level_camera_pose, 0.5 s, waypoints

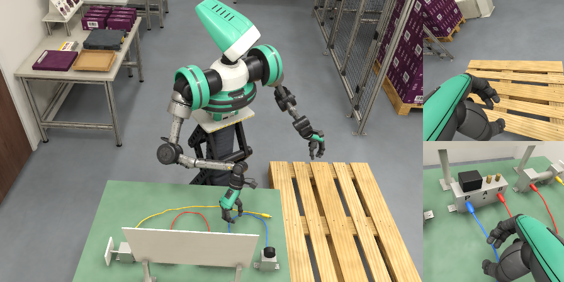R 141 1289 976, 33 93 -14, -78 19 -59, 27, tips 15 26 124, 24 67 125, 6 68 126, -10 40 66, -21 39 59. L 549 1246 1321, 7 95 -30, -82 -12 -56, 27, tips 15 -26 124, 23 -68 125, 6 -68 125, -10 -40 66, -22 -39 59. Base. Camera 1380, 2 66 75, 100 -3 0
R535822494533593486422519441027t500500500i500500500m500500500r500500500l500500500 L637811580507595470418488444027t500500500i500500500m500500500r500500500l500500500 B500500500

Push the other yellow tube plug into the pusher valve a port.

R562830515531592478459492409027l500500499 L637811580506595470418488444027m500501500l501500500
